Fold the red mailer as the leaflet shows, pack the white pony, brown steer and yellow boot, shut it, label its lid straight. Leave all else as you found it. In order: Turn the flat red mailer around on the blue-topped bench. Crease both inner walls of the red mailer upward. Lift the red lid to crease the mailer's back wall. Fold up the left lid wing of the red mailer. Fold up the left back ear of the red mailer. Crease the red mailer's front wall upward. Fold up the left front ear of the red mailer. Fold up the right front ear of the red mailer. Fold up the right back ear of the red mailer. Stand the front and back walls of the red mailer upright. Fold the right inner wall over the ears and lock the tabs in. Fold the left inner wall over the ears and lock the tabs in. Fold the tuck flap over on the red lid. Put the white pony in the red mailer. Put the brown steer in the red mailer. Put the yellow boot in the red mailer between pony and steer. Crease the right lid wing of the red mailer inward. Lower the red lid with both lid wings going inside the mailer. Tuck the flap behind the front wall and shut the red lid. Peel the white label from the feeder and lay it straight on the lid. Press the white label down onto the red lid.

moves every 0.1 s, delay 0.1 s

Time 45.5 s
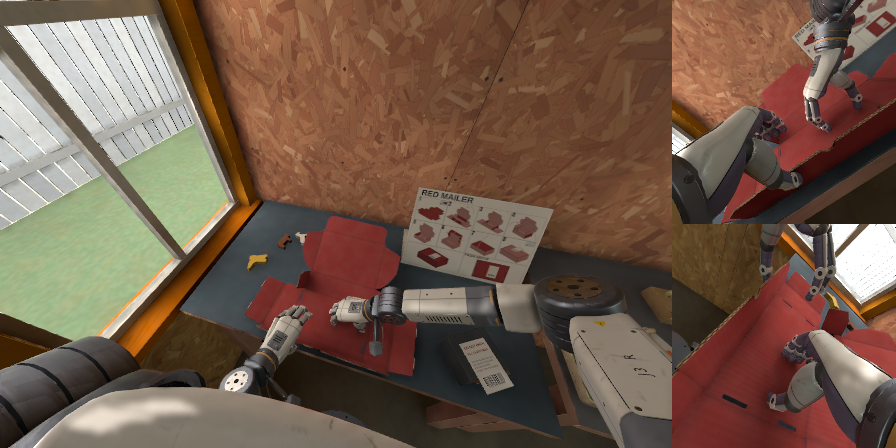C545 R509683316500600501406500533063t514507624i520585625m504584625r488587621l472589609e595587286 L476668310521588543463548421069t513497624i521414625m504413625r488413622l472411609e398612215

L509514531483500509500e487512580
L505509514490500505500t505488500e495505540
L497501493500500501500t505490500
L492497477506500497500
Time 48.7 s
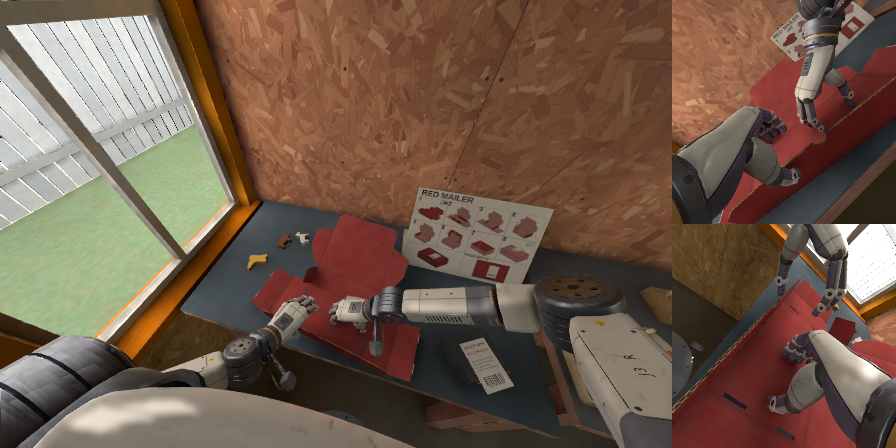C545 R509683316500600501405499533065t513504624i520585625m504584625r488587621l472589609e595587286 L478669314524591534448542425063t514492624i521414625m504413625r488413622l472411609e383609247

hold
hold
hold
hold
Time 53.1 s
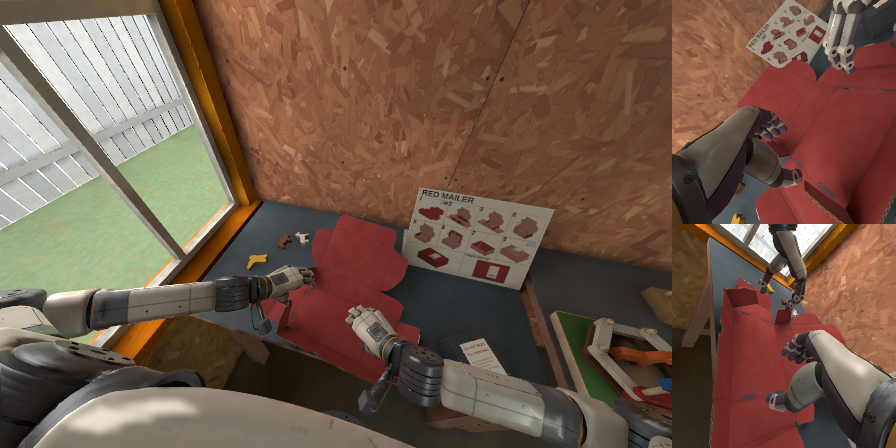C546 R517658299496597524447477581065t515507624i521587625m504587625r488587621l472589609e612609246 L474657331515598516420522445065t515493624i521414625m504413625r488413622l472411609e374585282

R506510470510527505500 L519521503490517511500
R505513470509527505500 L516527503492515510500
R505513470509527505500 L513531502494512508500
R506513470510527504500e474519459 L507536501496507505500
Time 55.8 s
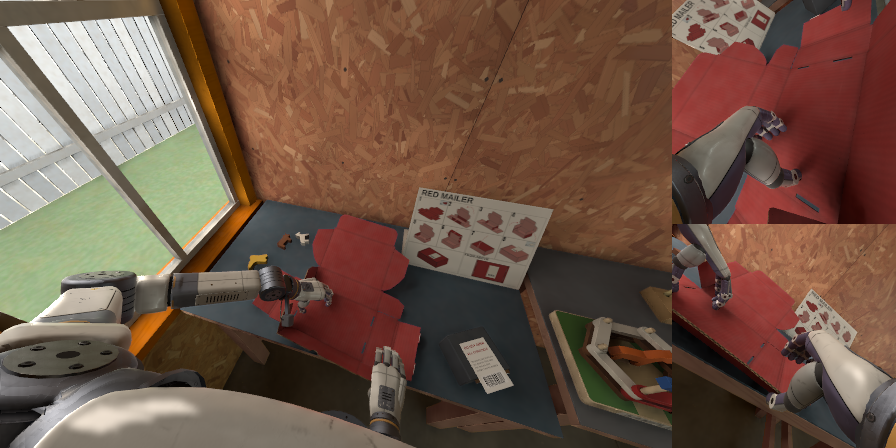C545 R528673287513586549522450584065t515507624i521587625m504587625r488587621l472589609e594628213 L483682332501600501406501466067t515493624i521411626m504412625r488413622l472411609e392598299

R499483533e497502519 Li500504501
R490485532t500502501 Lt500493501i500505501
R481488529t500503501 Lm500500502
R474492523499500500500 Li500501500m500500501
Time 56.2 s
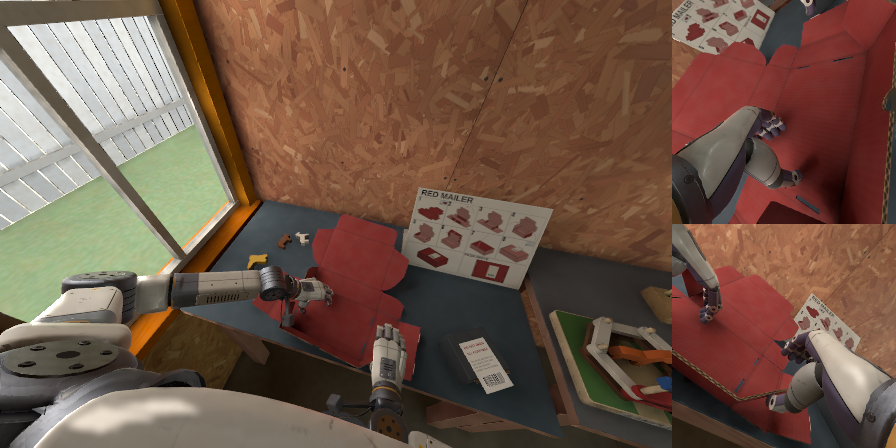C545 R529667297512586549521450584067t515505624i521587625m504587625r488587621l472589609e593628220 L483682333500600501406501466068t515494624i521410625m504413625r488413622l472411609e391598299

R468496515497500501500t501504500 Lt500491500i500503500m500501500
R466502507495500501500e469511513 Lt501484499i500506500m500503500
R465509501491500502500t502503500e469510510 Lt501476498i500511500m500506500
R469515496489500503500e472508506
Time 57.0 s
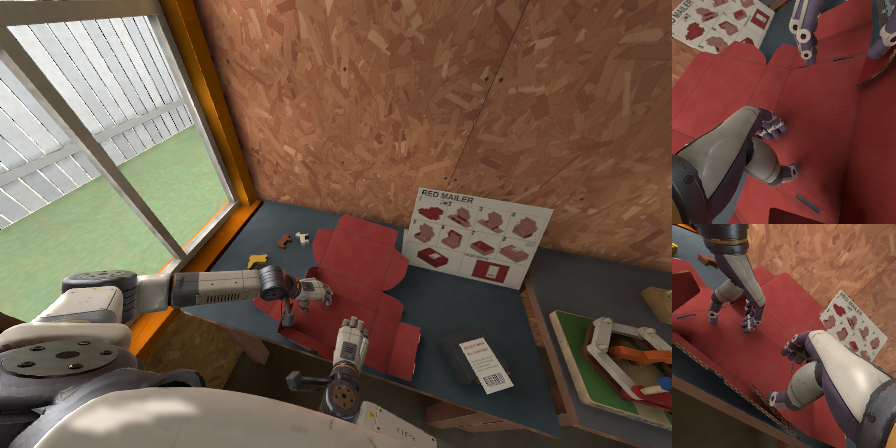C545 R506672301508594532523467591061t515510625i521587625m504587625r488587621l472589609e572635227 L483682332500600500406500466054t515485624i521414625m504418625r488413622l472411609e392598299

R511489507506500498500t502496500 Lt500502500i500503500m500497500
R521482510511500497500t501496500 Lt500503501i500501501
R528482508513500497500 Lt500504501m500498501
R531486503511500498500t499497500e530492494
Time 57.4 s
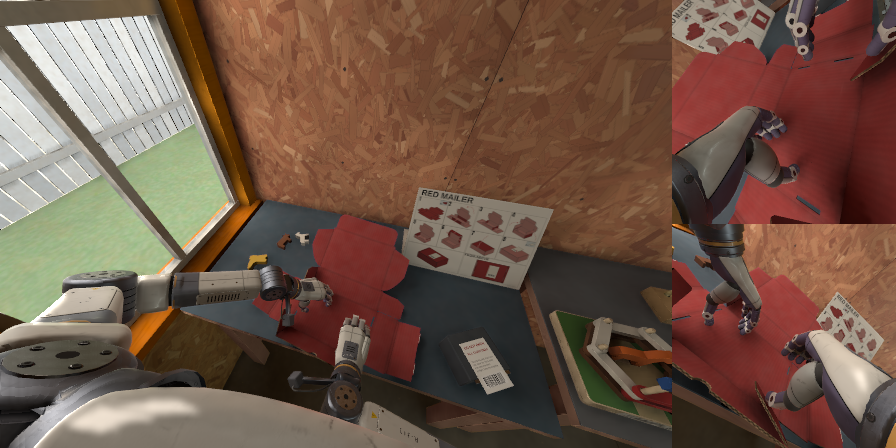C545 R510669303510592537523461589064t517508625i521587625m504587625r488587621l472589609e575635227 L483682332501600500406501466056t515486624i521415625m504416625r488413622l472411609e392598299

R531490497508500498500t499499500e531491492 Lt500505501
R534490494t499500500e533488490 Lm500499500
R539489495502501499500t499501500e536484488 Li500499499
R543490502499501502500e539481491 Lt500505500
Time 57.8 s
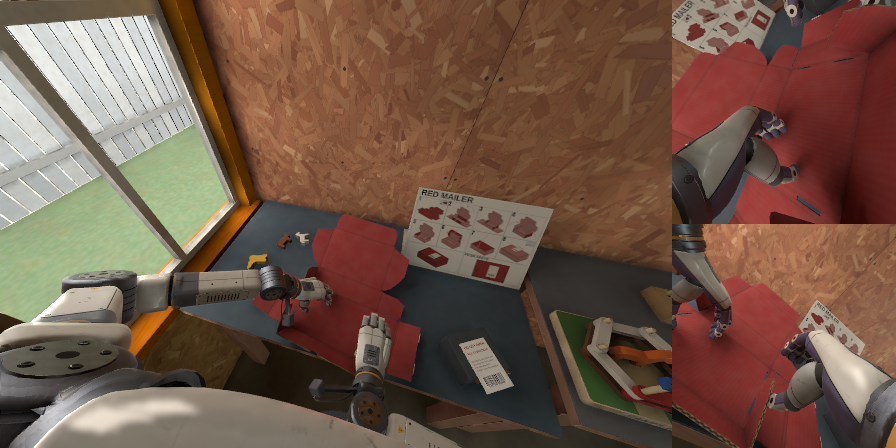C545 R520664303512587548521451584066t516506625i521587625m504587625r488587621l472589609e587631224 L483682333501600500406501466056t515486624i521416626m504415625r488413622l472411609e391597299

R541495514494501508500e538479499 Li500499500
R537500525489501514500
R533505532485501518500
R531508534484501520500
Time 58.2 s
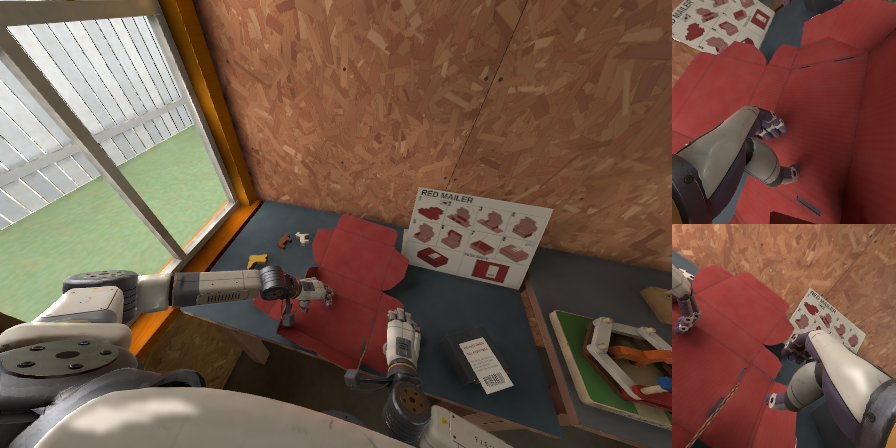C545 R536661304507590544525456586065t515506625i521587625m504587625r488587621l472589609e602623223 L483682333500600500406500466057t515487624i521415625m504415625r488413622l472411609e391598299

R531509535484501521500e528475518 Lt500505501
R530510534483501521500e526474520
R530510534483501521500e523474521
R527514534485501519500e515479520
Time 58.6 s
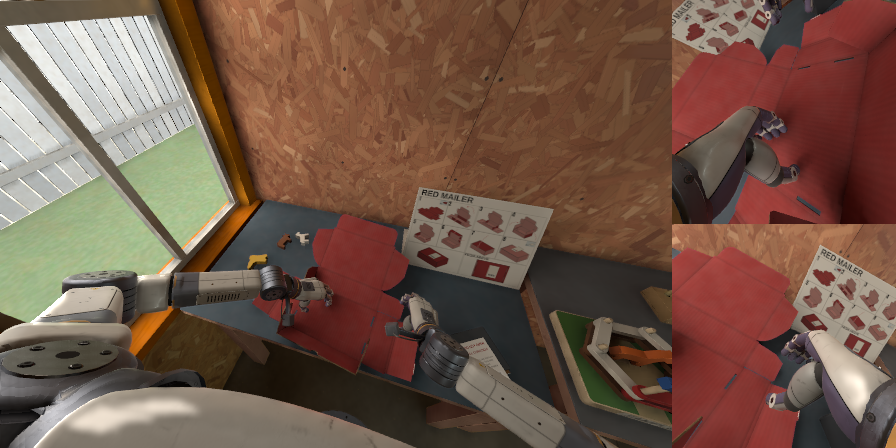C545 R549664317478595522536487593065t515507625i521587625m504587625r488587621l472589609e613613229 L483682333501600500406501466057t515486624i521415625m504415625r488413622l472411609e391598299

R523523532490501514500e505489519
R515530526494501507500
R504532515
R492526502
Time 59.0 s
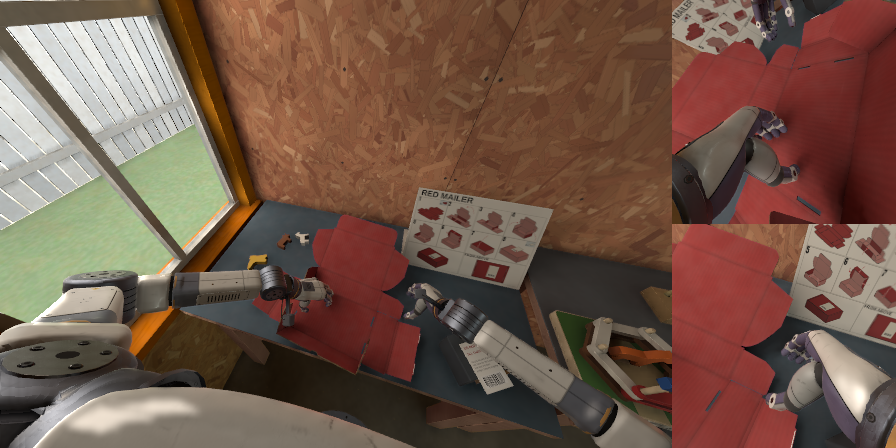C545 R558672329460591508537508592065t515507625i521587625m504587625r488587621l472589609e616608236 L483682332500600500406501466057t515486624i521415625m504415625r488413622l472411609e391598299

R481517486499500499500
R475506476500500501500
R475495474503500506500
R479486476503500507500
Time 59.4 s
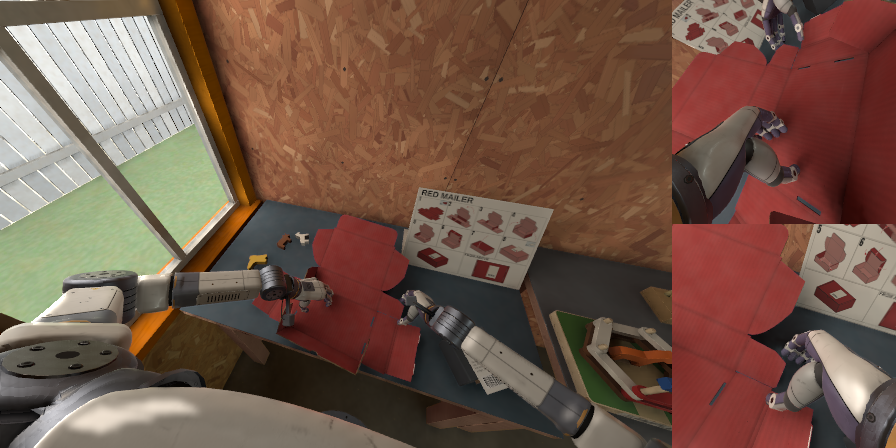C545 R553679325459591507537509592065t515507625i521587625m504587625r488587621l472589609e612613234 L483682332501600500406501466057t515486624i521415625m504415625r488413622l472411609e392598299

R479481479501500503500e503500488
R476480483498500496500i501497501
R471482488495500491500
R466485494494500488500i501497501
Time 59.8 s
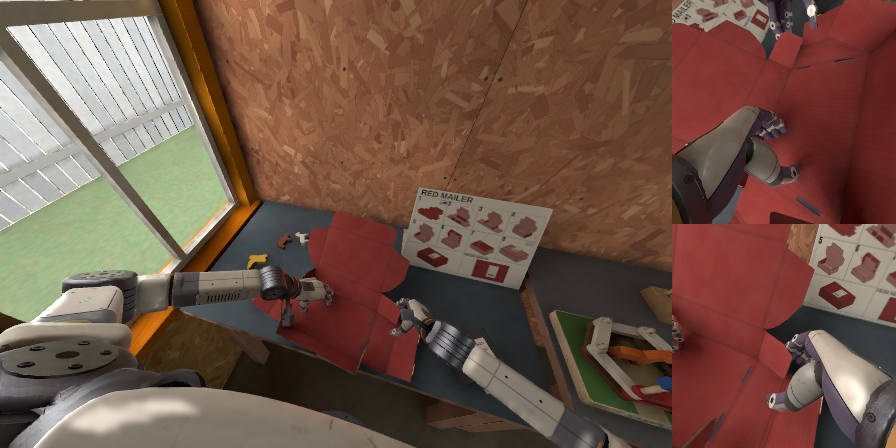C545 R544672316456589510537509592066t515507625i520588625m504587625r488587621l472589609e612614229 L483682333500600500406501466057t515487624i521416625m504415625r488413622l472411609e391598299

R464489502494499488500
R465494510495499490500
R469498519496500493500i500497500e469511535
R473503526497502494500
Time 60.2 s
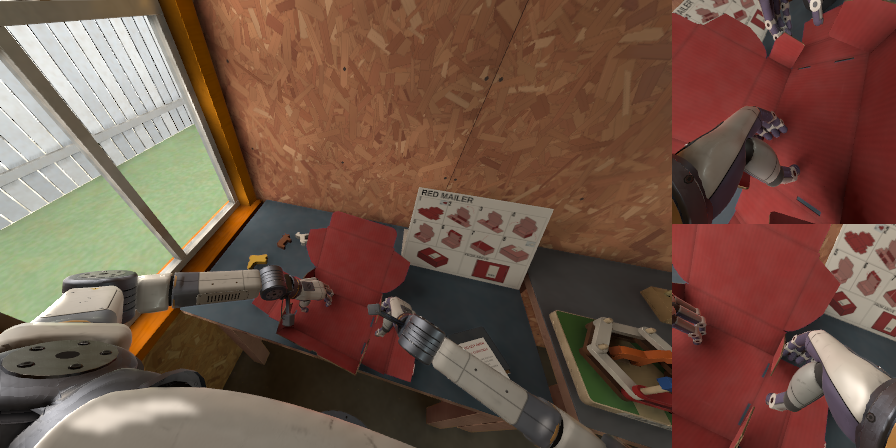C545 R532667315470595503539509592065t515507625i521587626m504587625r488587621l472589609e602620238 L483682332500600500406501466057t515487624i521416625m504415625r488413622l472411609e391598299

R478508530496504493500
R482514531495508491500i501500500
R485518531494512489500i501501500
R488517526495512491500
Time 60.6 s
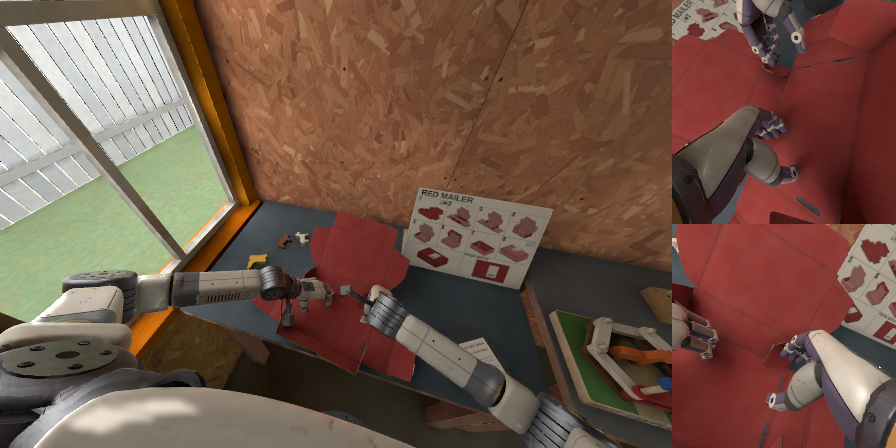C545 R523670325479598499545511589064t515507625i521584626m504587625r488587621l472589609e588624252 L483682333500600500406501466057t515487624i521416625m504415625r488413622l472411609e391598299

R493510515497508495500i500502500
R501500501500500500500i500502499
R507490486503492505500i500503499
R513485476505488508500e542496475
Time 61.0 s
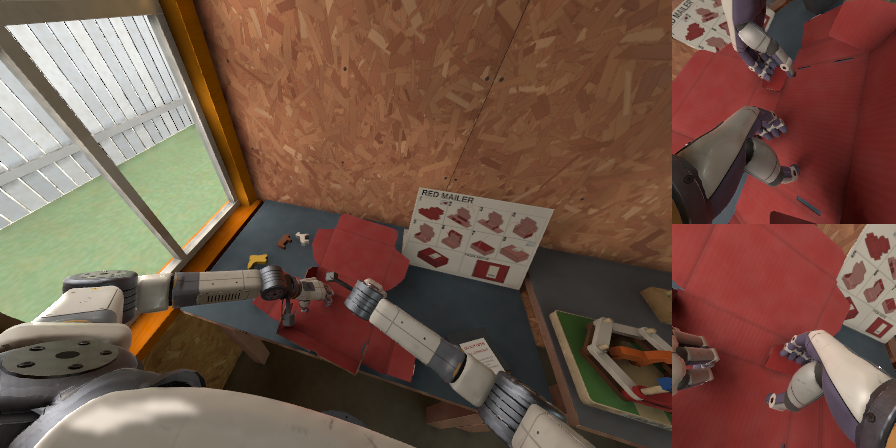C545 R521674331487599496556510582064t515507625i521585626m504587625r488587621l472589609e578624258 L484682332500600500406501466057t515486624i521415625m504414625r488413622l472411609e392598299

R518485473505489509500i500502500e546493470
R522489475504492508500e544491469
R526493478502495506500i500500501e539489469
R527491483501497504500e533487474
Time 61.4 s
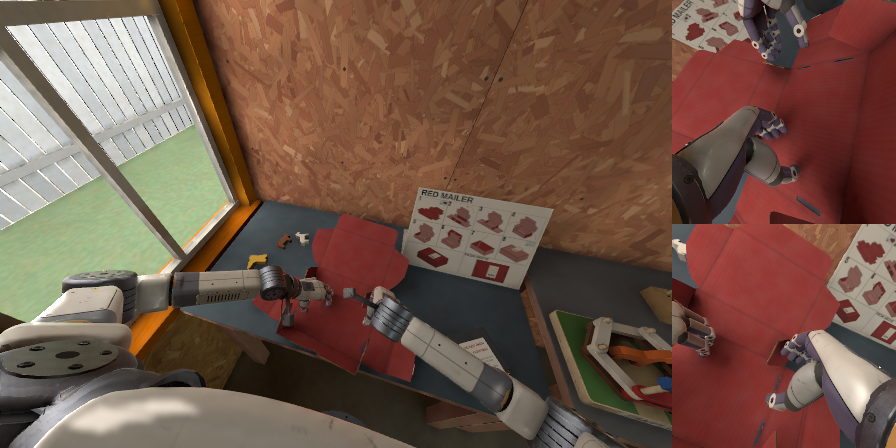C545 R527668321476597501541510591065t515507625i521588625m504587625r488587621l472589609e594622247 L483682333500600500406501466057t515487624i521416625m504415625r488413622l472411609e391598299

R525481486i500499500e528486482
R511474486503499497500e516492491
R486473482508500490500
R463481476513500485500
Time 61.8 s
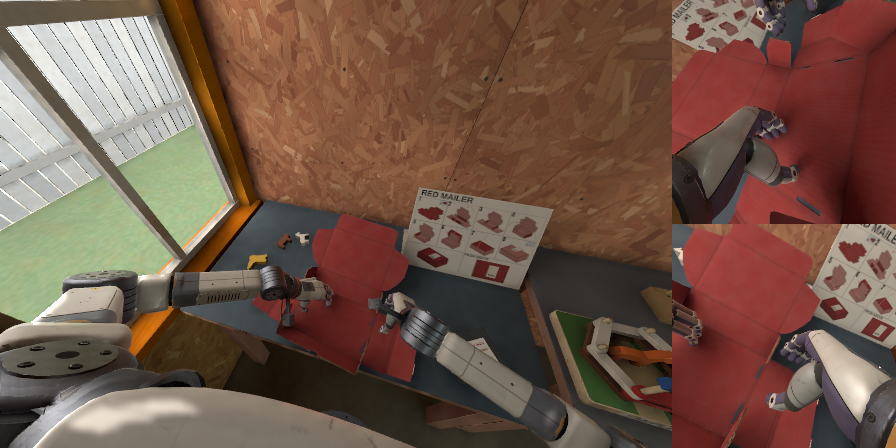C545 R536661314474596503539508592065t515507625i521587625m504587625r488587621l472589609e605618239 L483682333500600500406501466057t515487624i521416625m504415625r488413622l472411609e391598299

R452493470515500484500
R450504465515499484500e454526498
R450510462514499484500e451524497
R451513463514500484500e447524489
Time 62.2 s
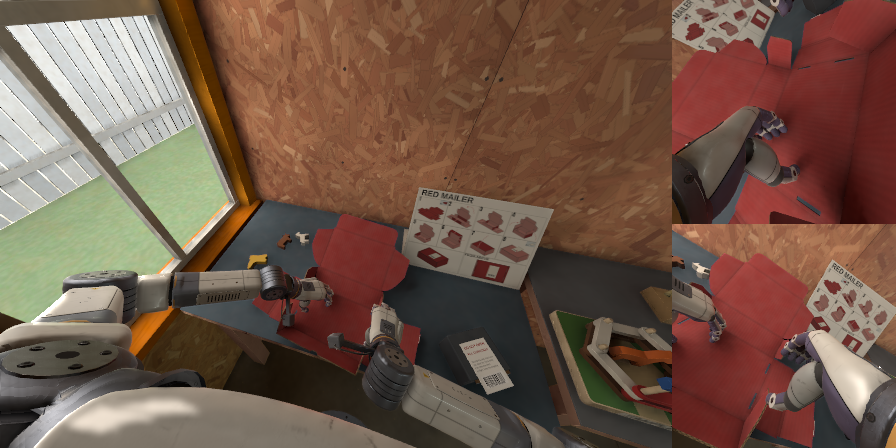C545 R521657303494598521537483591065t515507625i521587625m504587625r488587621l472589609e592626239 L484682332500600500406501466057t515486624i521415625m504414625r488413622l472411609e392598299

R453515467514500485500e444524471
R459521476511500488500e449520459
R469531492506499494500e461512465
R481533504
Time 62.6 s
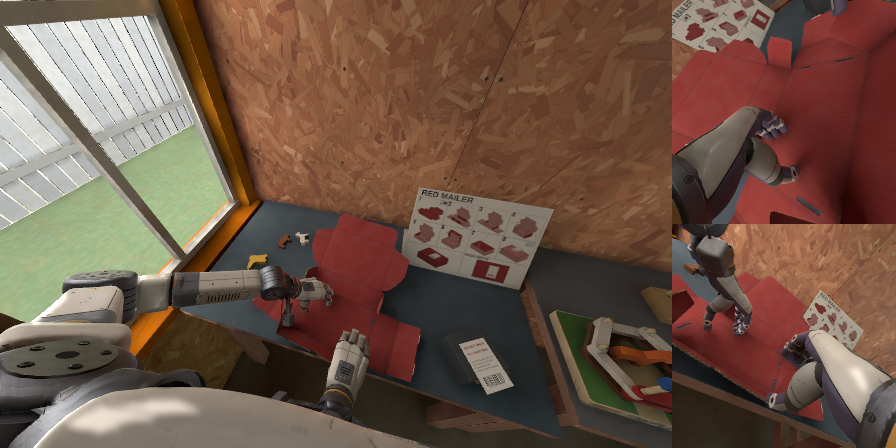C545 R503662290513591538531459586065t515507625i521587625m504587625r488587621l472589609e570636230 L483682332501600500406501466057t515487624i521415625m504414625r488413622l472411609e392598299

R492521508
R497508505
hold
hold
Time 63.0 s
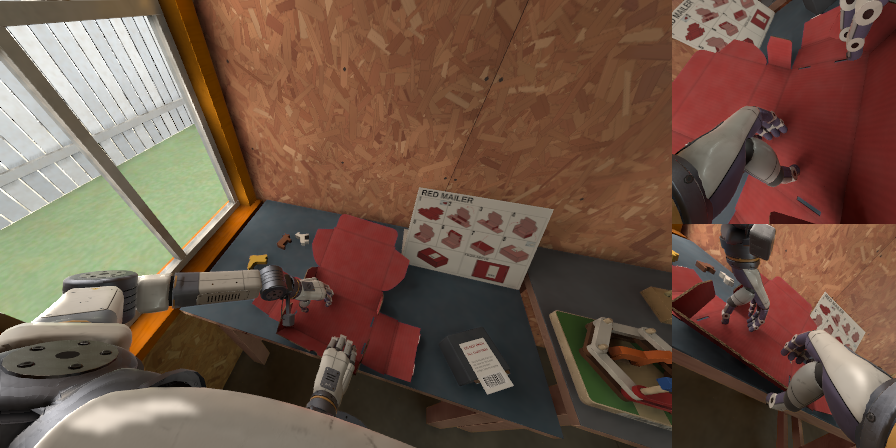C545 R498671291514590540530457585065t515507625i521587625m504587625r488587621l472589609e564637226 L483682332500600500406501466057t515487624i521416625m504414625r488413622l472411609e392598299

R504505510498501501500
R508510519495501501500
R509508523488501504500
R508502521481500506500
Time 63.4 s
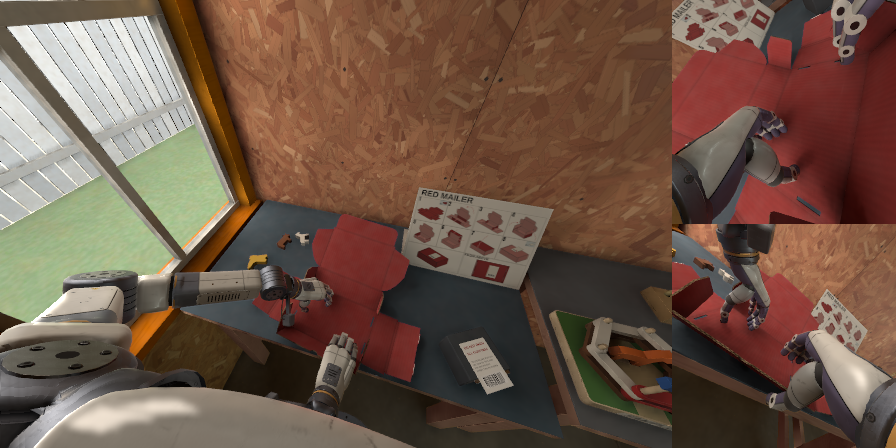C545 R500673294514592538531460586065t515507625i521587625m504587625r488587621l472589609e565637227 L483682333500600500406501466057t515487624i521416625m504414625r488413622l472411609e392598299

R506498519477500508500e503498514
R506499518476500508500
R506501517476500508500
R505503516476500508500t500501500
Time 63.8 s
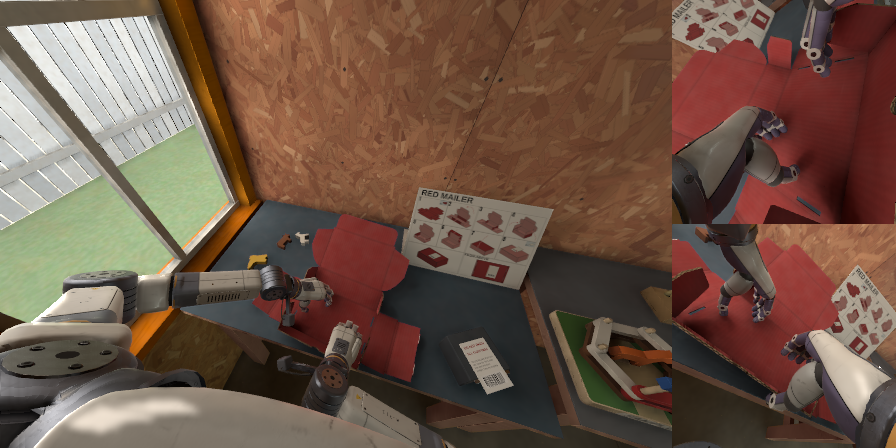C545 R502673300504599511534488593065t515506625i521587625m504587625r488587621l472589609e565636232 L483682333500600500406501466057t515487624i521416625m504414625r488413622l472411609e392598299

R505504515476500509500
R505506513476500509500t500502500
R504507512476500508500e494496521
R503508511476500508500
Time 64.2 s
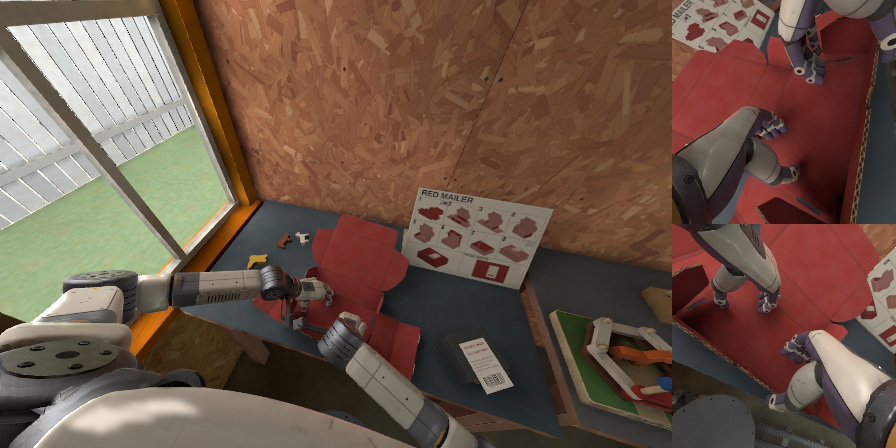C545 R504674303492597478533523592066t515506624i521587625m504587625r488587621l472589609e563635238 L483682333500600500406501466057t515487624i521416625m504414625r488413622l472411609e392598299

R502511508477500508500
R501513504478500508500t500503500
R500510502486500505500
R500505502494500502500
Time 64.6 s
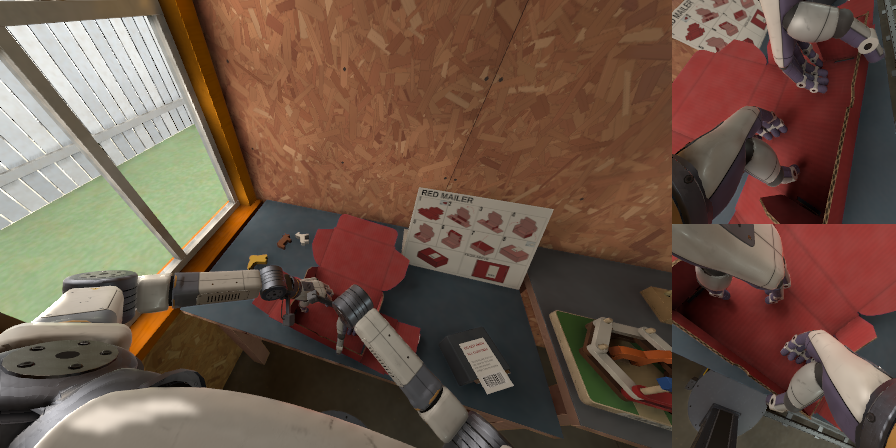C545 R505677305482584449528554579066t515505624i521586625m504587625r488587621l472589609e559633246 L483682333500600500406501466057t515487624i521416625m504414625r488413622l472411609e392598299

Rt501505500
Rt501506500
hold
Rt501507500i500503500 L495504498t500507500i500497500m500498500r500498500l500499500
Ri499503501 L496485498t500515501i500492501m500490501r500491501l500493497
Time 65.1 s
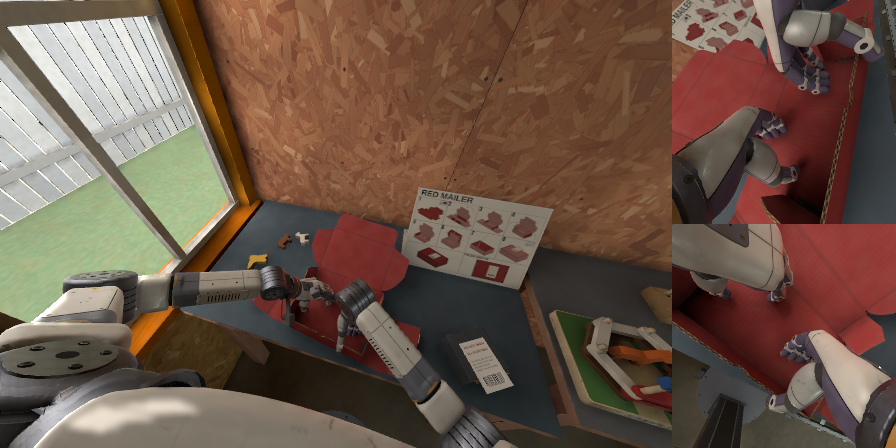C545 R505677305480582446527557577066t515505624i521585625m504586625r488587621l472589609e559633247 L483682333500600500406501466057t515487624i521415625m504414625r488413622l472411609e392598299

L498465501497496499500t500521499i500485500m500485500r500487500l500490496
Rt501508501i500504501 L500450507494490498500t501518498i500484499m500483500r500484499l501491496
L500449509490483497500i500489498l500493497
Ri500505500 L500451512488480497500l499493496
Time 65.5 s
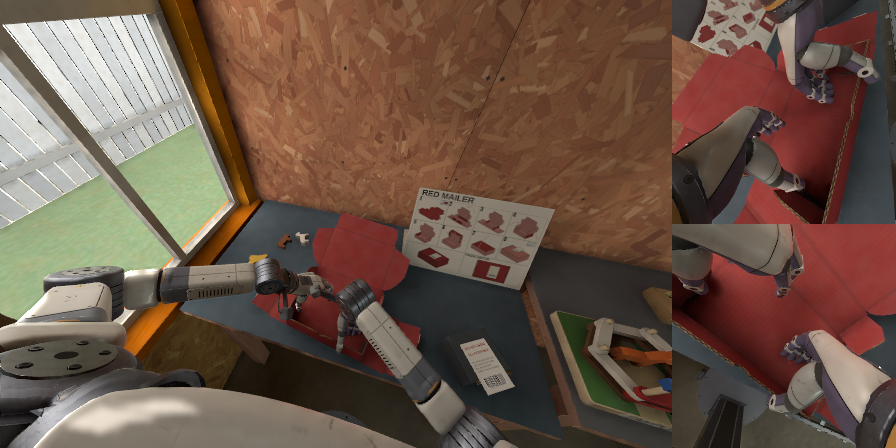C546 R505677305480582446527557577064t515506624i520584626m504586625r488587621l472589609e559633246 L483674331501600498407500463088t515504624i521402626m504402626r488402622l473404607e388593298

L498461516487478497500t500502500r500498500
L496473522486477497500i500499500
Ri500505499 L495487526486476496500
L494495528487477496500
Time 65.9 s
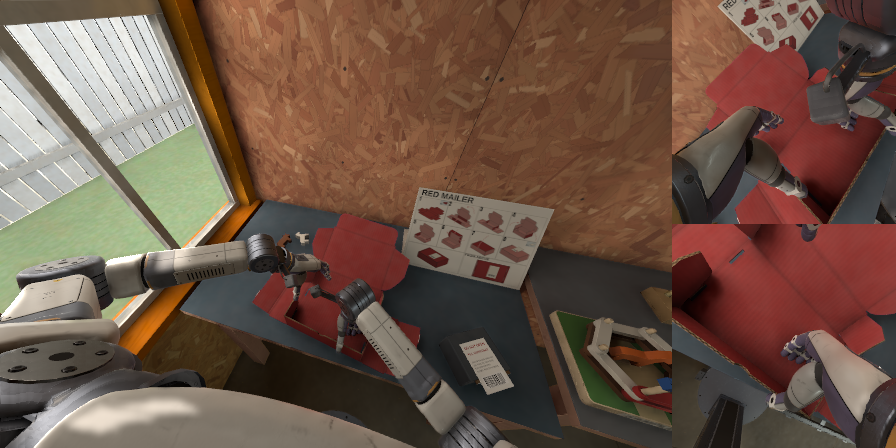C546 R505677305480582446527557577064t515507625i521585626m504587625r488587621l472589609e559633247 L482656336507598483421495439096t515512623i521395624m504394625r487393622l473398604e385588299

Rt500507500 L491503530487478497500
Ri500505500 L488512532488479497500
L488515527491484498500
L493510515495492499500
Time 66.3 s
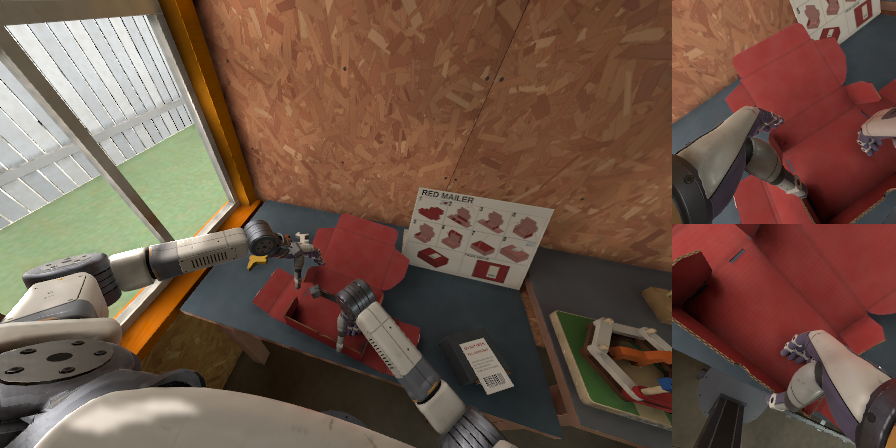C546 R504677305480582446527558577064t515507624i521586625m504587625r488587621l472589609e559633247 L480654347520593469443485419096t515512623i521395625m504394625r487393622l472398604e387589301

Ri500505500
hold
Rt501506500
L500502500
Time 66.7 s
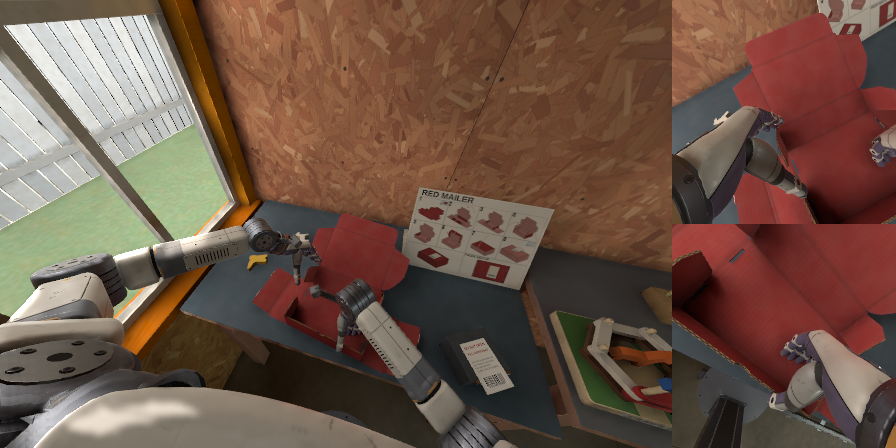C546 R505677305480582446527558577064t515508624i521586625m504587625r488587621l472589609e559633246 L478657352525590465452480415096t515512623i521395625m504394625r487393622l472398604e388590301

L497507495e496497498
Ri501506501 L494512489
L492513484
L493512482
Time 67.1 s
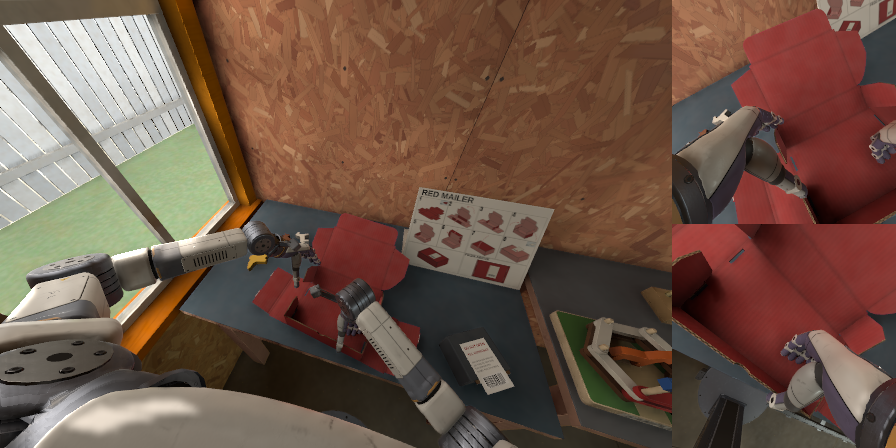C546 R504677305480582446527558577063t515508624i521586625m504587625r488587621l472589609e559633247 L476659350524591466452480415096t515512623i521395625m504394625r487393622l472398604e387589300

Rt500505500 L493509481499501500500
Ri500506499 L494507480
L494506478498501501500
Ri500507499 L495506477
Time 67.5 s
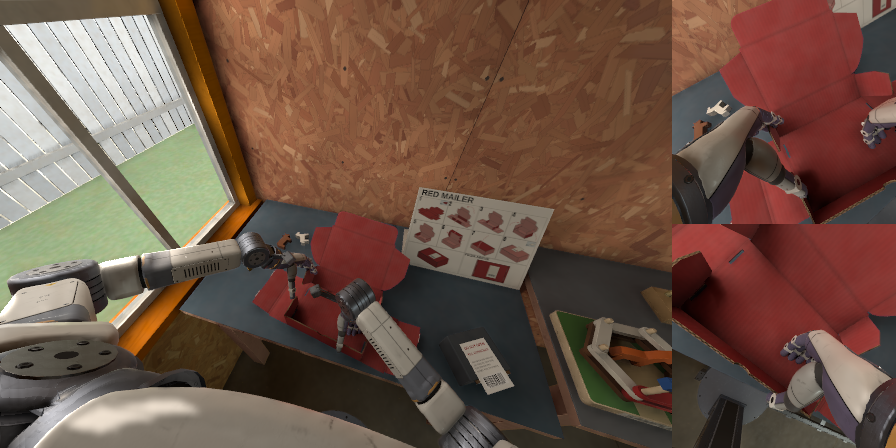C546 R505677305480582446527557577063t515508624i521586626m504587625r488587621l472589609e559633247 L474662343524591465451480415096t515512623i521395625m504393625r487392621l472398604e383588296

L496508477497501501500r501502500
L496511479m498501500
Rt500504500 L497514480r502503501
L498517482499500500500
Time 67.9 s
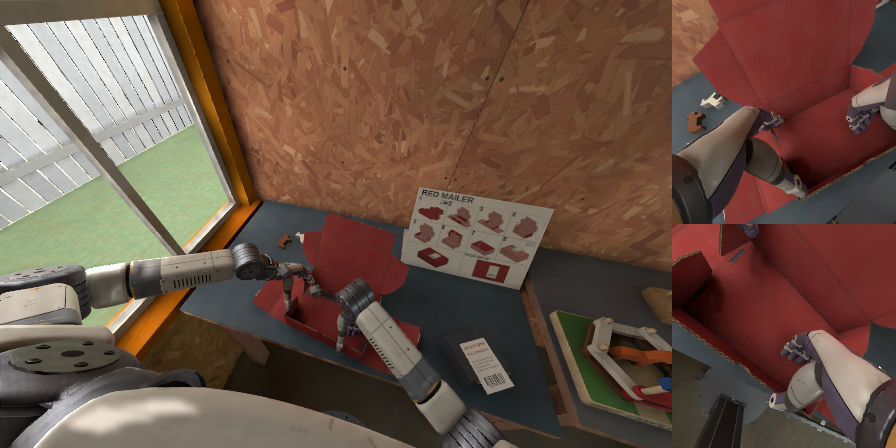C545 R505677305480582446527557577063t515508624i521586625m504587625r488587621l472589609e559633247 L472664334523590464450479416096t515512623i521395625m506393625r486392621l472398604e380586293

L500517488504497498500m497500500r503503501
L501515493508495496500m496499500
L502513496511494495500r504503501
Rt500503500 L502512497511494494500m495498500
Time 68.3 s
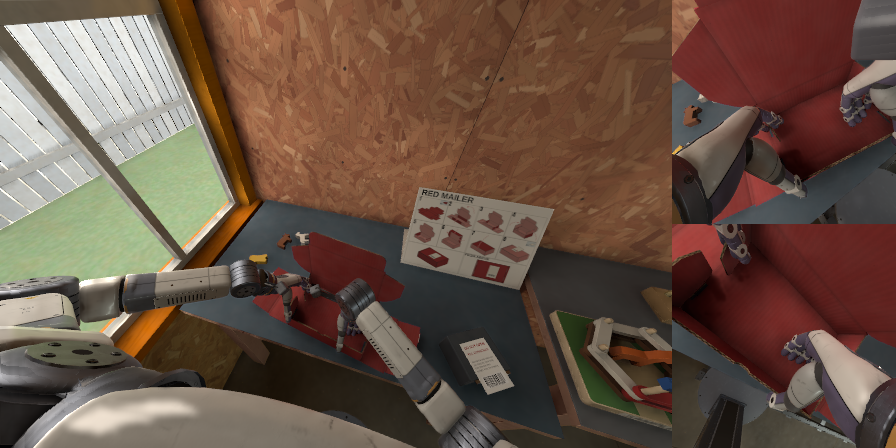C545 R504677305480582446527557577063t515508624i521586625m504587625r488587621l472589609e559633247 L472669328527592471453486413096t515512623i521395625m506396625r486393621l472398603e379588289

L502510498507496496500m495498500
hold
Lm494499500r505501500
L501504502499500500500
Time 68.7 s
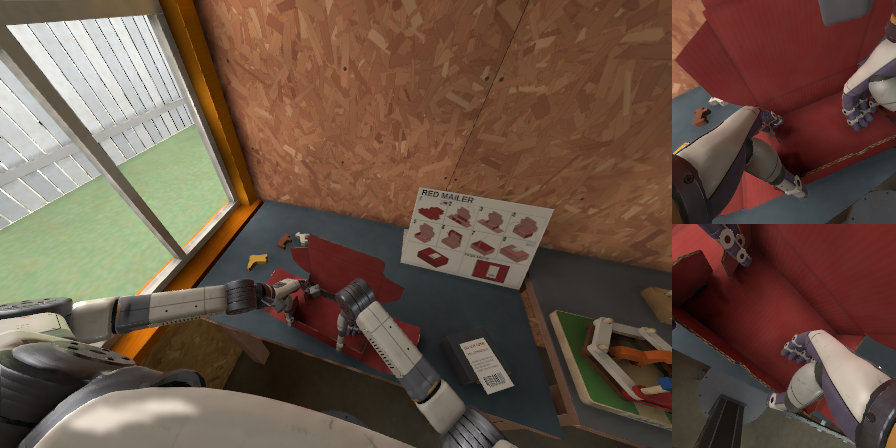C545 R505677305480582446527557577063t515508624i521587625m504587625r488587621l472589609e559633247 L473671328533593483457499410096t515514623i521395625m506394626r486394622l472398603e378592282

Rt500502501 Lt500498501m493499500
L500504501r506501500
Lt500497501m493499499
hold
Rt500503500 L500505502t500497501m492500499r507501500
Lt500497501
hold
Rt500503499 L500505502t500497501
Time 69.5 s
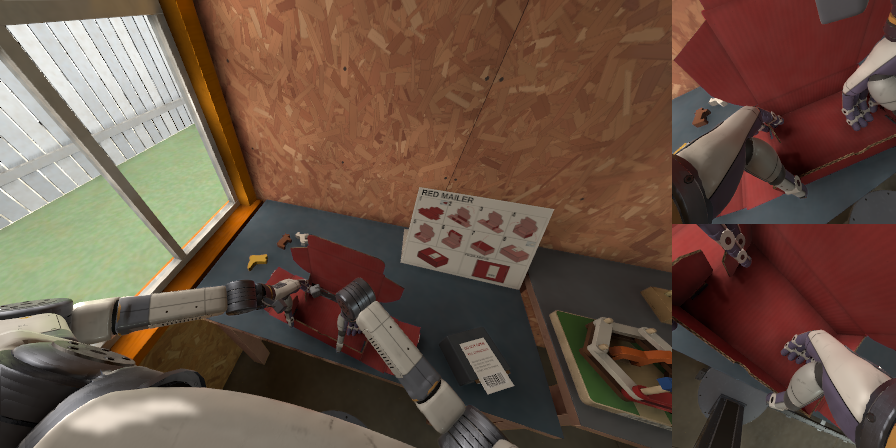C545 R505677305480582446527558577064t515507625i521587625m504587625r488587621l472589609e559633247 L473672328533593483456499410096t515513623i521395625m506393625r486393622l472397603e378592282

Lm491500500r508501500
hold
R500504498499500499500t500502500
R498494494506500496500t500501500 Lt500496501r509501500
R495484490515500493500 Lm490501500
R492478488524501491500t500499500i500501500
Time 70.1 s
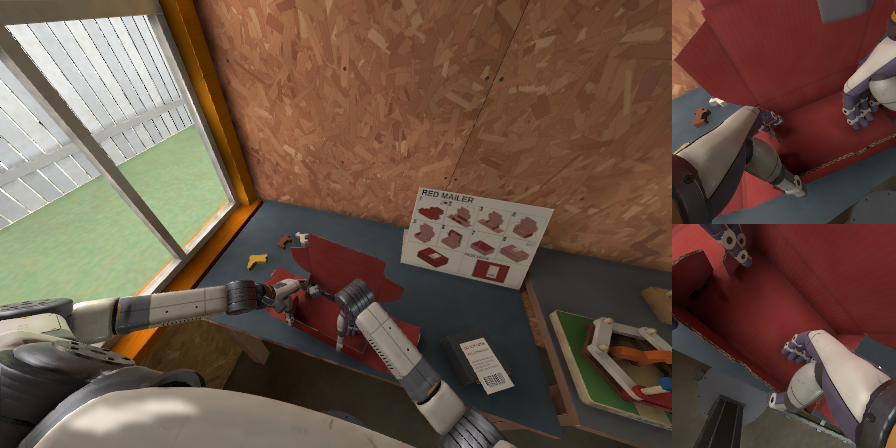C546 R504676304481583448528555579064t515509624i521590625m504587625r488587621l472589609e559633246 L473671328533593484456500410096t515512623i521395625m505392625r486393622l472397603e378592282

R492479488528501490500t500498500i500496500 Lm490503500
R496480484529500489500i500495500e514503481 Lt499499501r510503500
R502482480529500489500i500496500e519502480 Lt499500500m490504500
R510484476528498491500e528500477 Lm490505500r511504500
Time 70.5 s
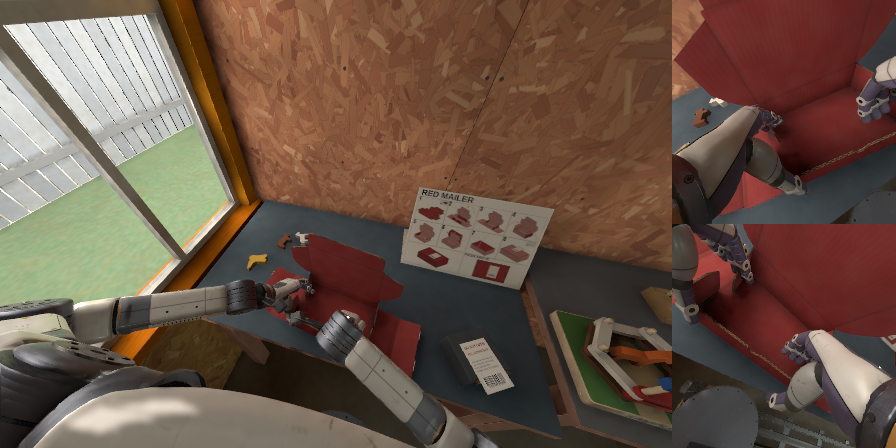C546 R502669301492597476534525591065t515508624i521590625m504587625r488587621l472589609e563635238 L473672328533593484456500410096t516510623i521395625m505391625r486392621l472397603e378592282

R519486474524494493500e538497476
R532489475516485495500e559488479 Lt498497501
R544494477508477497500e578476481 Lm489505501
R553498480502471499500e592461483 Lt498497501r512504500
